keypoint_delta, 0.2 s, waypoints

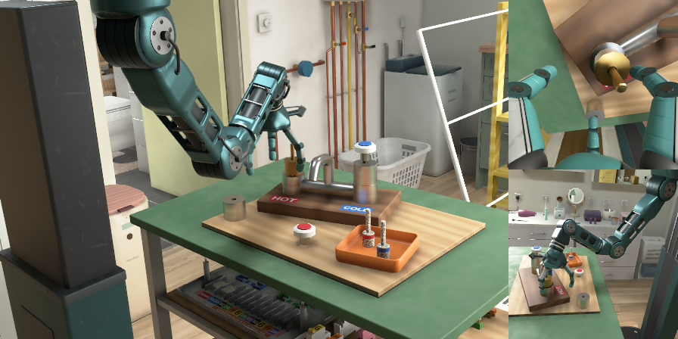R 17 509 1533, 0 100 0, 3 0 -100, 122, tips 0 -69 152, 60 35 152, -60 34 153. Base. Camera 631, -2 32 95, 100 6 0

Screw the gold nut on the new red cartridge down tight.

R521500516500499506500499497t500500500i500500501m500500500 B500500500
